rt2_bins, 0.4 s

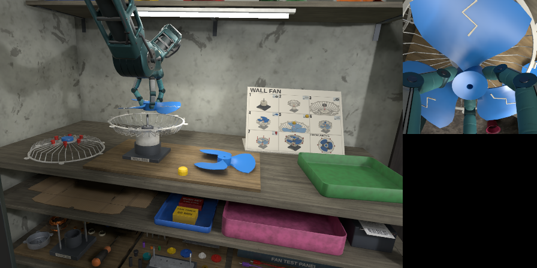R 354 390 212, 0 0 -100, 76 -65 0, 42, tips 0 -29 151, 25 14 151, -26 15 151. Base. Camera 27 -512 370, 50 82 -27, 86 -51 5

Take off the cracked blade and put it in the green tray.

0 129 127 129 128 128 128 208 128 128 128 128 128 128 128 128 128 128 128 96
